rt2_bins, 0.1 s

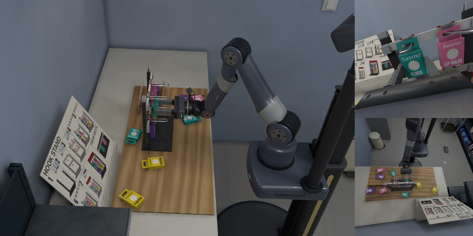R 585 -171 216, 100 0 2, 0 -100 0, 55. Base. Camera 498 1147 1277, 0 -76 -65, -100 -2 3

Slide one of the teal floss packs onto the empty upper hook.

0 131 128 127 128 128 128 132 128 128 128
